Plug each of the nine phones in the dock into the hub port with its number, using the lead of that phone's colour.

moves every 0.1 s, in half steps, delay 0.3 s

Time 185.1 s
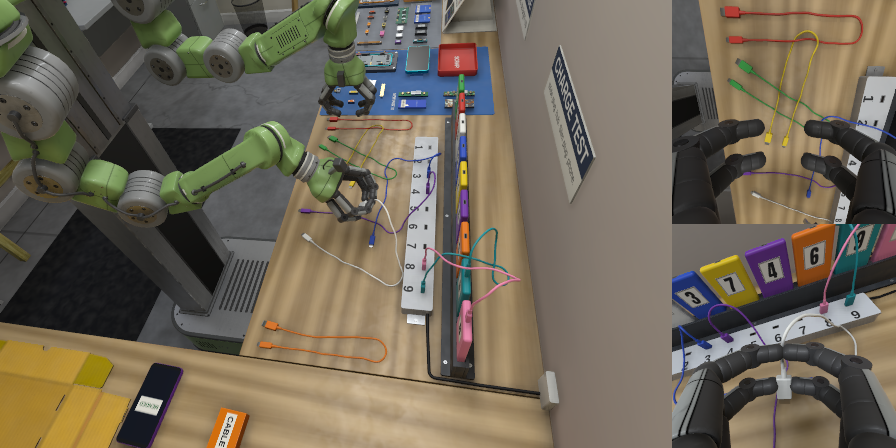C552 R499661386578560483467517407000t519493630i518506631m482513630r482486630e376644389 L490651454500600501598500481036t519526631i518474631m482474631r482526631e420615474

R555510530484496463500
R563516527490500462500
R575528519492500464500
R582540508495500470500
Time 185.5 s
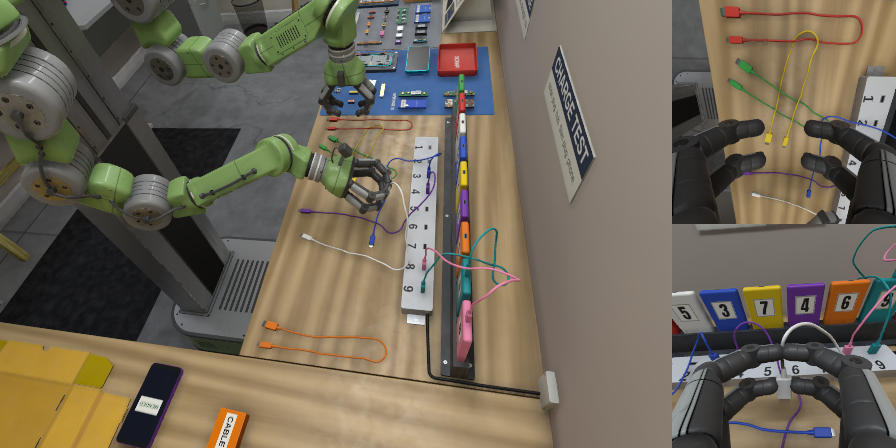C552 R510659392592535482480502402000t519493630i518506631m482513630r482486630e377648390 L490651454500600501598500481036t519526631i518474631m482474631r482526631e420615474

R570540499497498480500
R550530492499500488500
R524514491500500494500
R506502496
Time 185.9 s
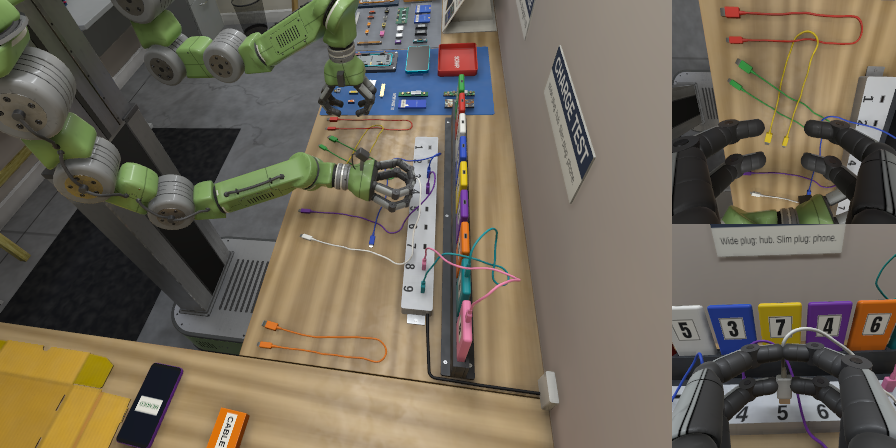C552 R525664397598511481481500402000t519493630i518506631m482513630r482486630e389652393 L490651454500600501598500481036t519526631i518474631m482474631r482526631e419615474

hold
R498498498
hold
hold
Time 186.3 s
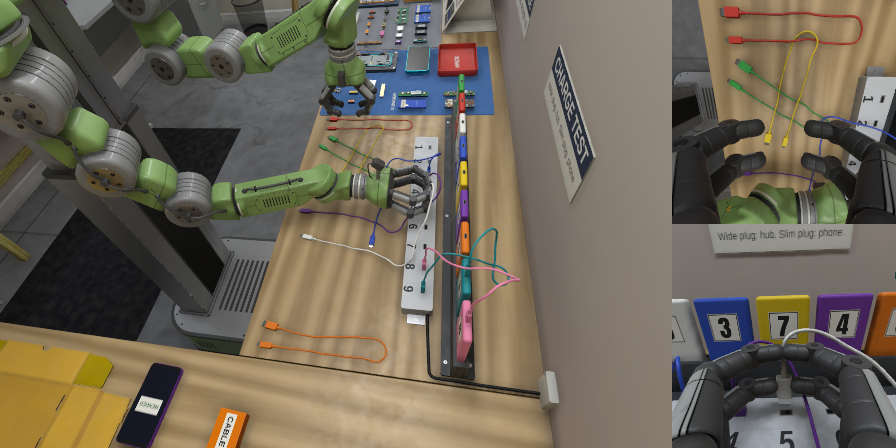C552 R533669396598505482482501402000t519493630i518506631m482513630r482486630e396652393 L490651454500600501598500481036t519526631i518474631m482474631r482526631e419615474

R500498498
hold
hold
hold
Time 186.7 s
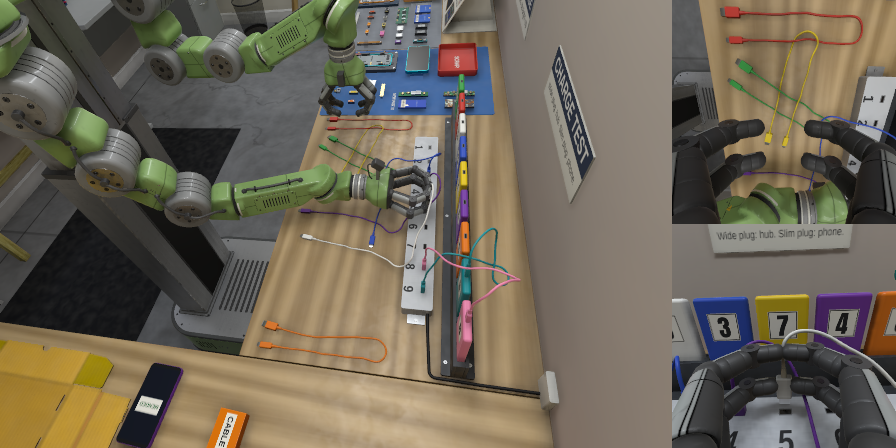C552 R533669396598505482482501402000t519493630i518506631m482513630r482486630e396652393 L490651454500600501598500481036t519526631i518474631m482474631r482526631e419615474

hold
hold
hold
hold
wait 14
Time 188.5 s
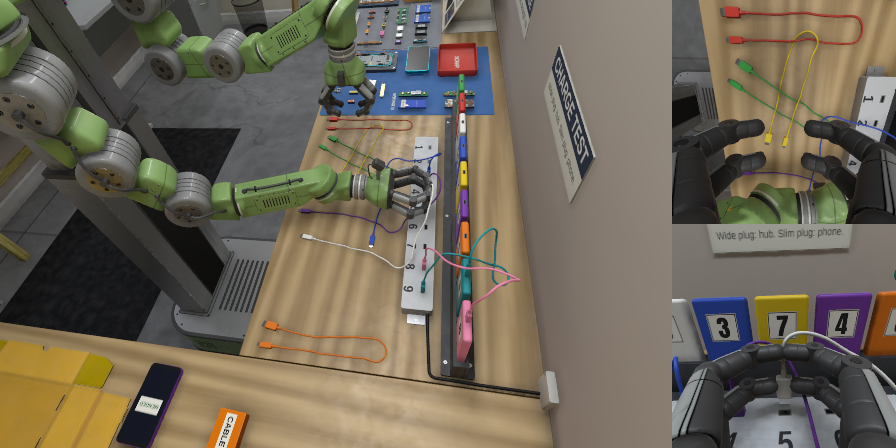C552 R533669395598505482482501402000t519493630i518506631m482513630r482486630e396652393 L490651454500600501598500481036t519526631i518474631m482474631r482526631e419615474

R500508500
R500518500
R500520500498500498500
R500516500
R500512500
R498512500
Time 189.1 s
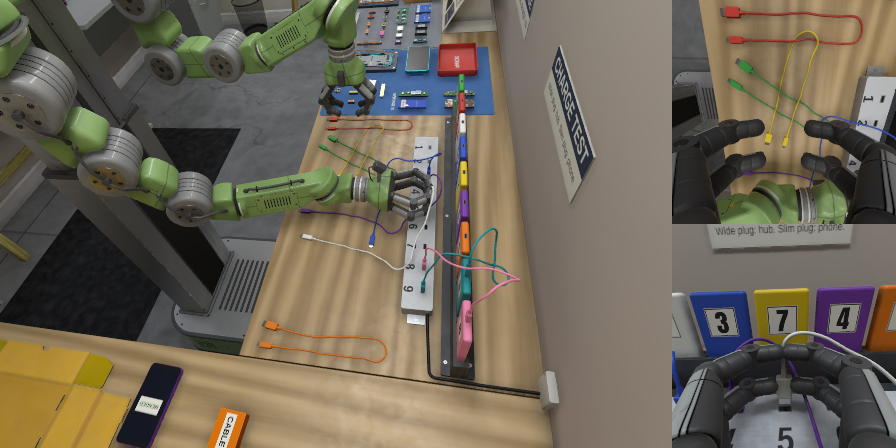C552 R533671396598505482481501402000t519493630i518506631m482513630r482486630e397652393 L490651454500600501598500481036t519526631i518474631m482474631r482526631e419615474

R496512500
R496518500
R496524500
R494528500
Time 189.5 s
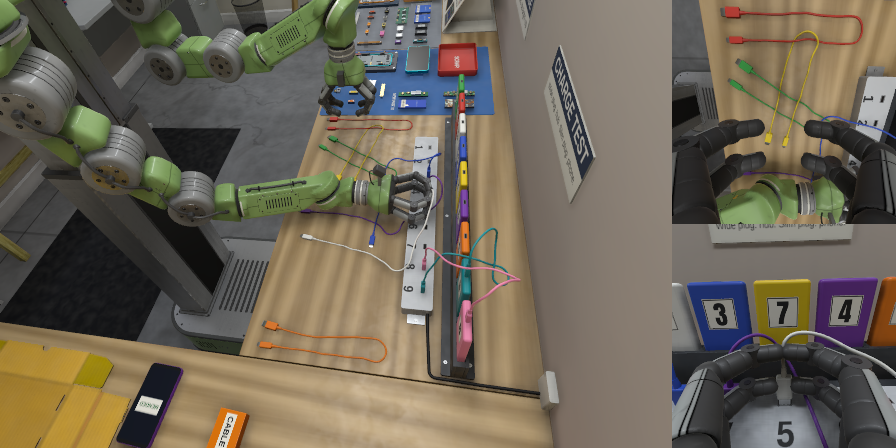C552 R533673396598504482481500402000t519493630i518506631m482513630r482486629e398652394 L489651454500600501598500481036t519526631i518474631m482474631r482526631e419615474

R494534500
R494534500m500469475r500531475
R492528500m500469477r500530477
hold
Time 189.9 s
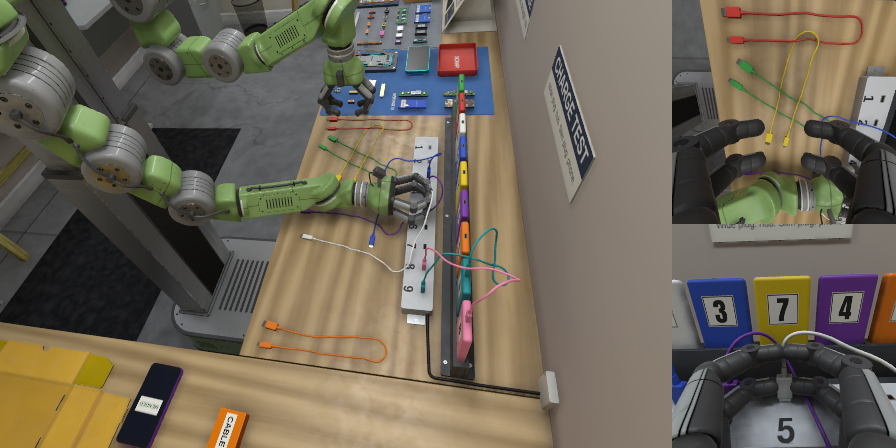C552 R533675396598503482481500402000t519493630i518506631m482513629r482488629e399652394 L489651454501600501598500481036t519526631i518474631m482474631r482526631e420615474

hold
hold
R494516498t500519484i500471473m500472480r500527481 L505500524
R494506498t500507492i500486487m500485491r500515492 L510500550
R494502500t500492499i500507498m500502501r500498501 L515500577
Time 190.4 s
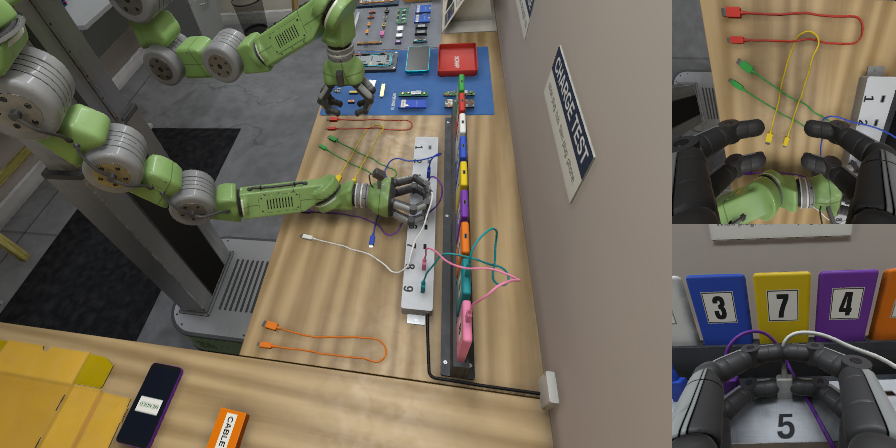C552 R533676396598503481481500402000t519493630i518506631m482513628r482488628e399652394 L489651454501600501598500481036t519526631i518474631m482474631r482526631e420615474

R494498500t500495500i500506500m500499502r500501502 L518498595
R496494500t500490501i500514501m500505502r500495502 L517498603
R494490500t500488502i500516502m500511502r500489502 L514498599
R482488503t500485501i500517500m500518500r500482500 L511496580
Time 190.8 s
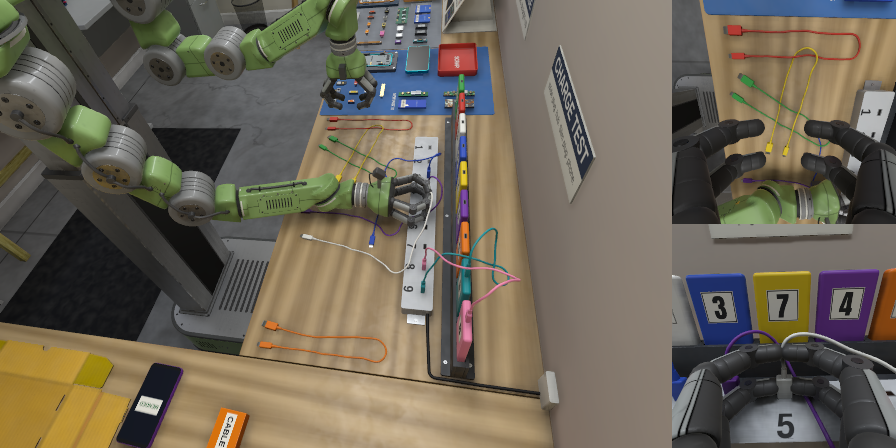C552 R533675396598504482482500402000t519491629i518506629m482514629r482487629e398653394 L491651464500600501598500481036t519526631i518474631m482474631r482526631e420615477

R466488505t500485503i500517504m500518503r500477503 L506496556
R454486508500500502500t500486508i500517511m500517510r500476510 L501498530
R448482508500500506500t500489510m500510510r500489510
R446468506505500514500r500498506
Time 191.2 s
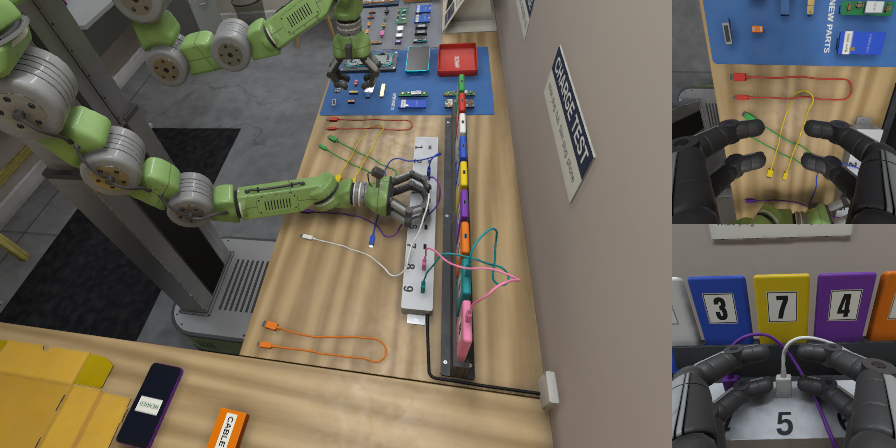C552 R531675396598505482482500402030t519477631i518523630m482524631r482477631e396653393 L495651484500600500598500481036t519526631i518474631m482474631r482526631e421613484

R448454506507502522500
R450446508507500530500
R452444508505500534500
R454446508508500536500
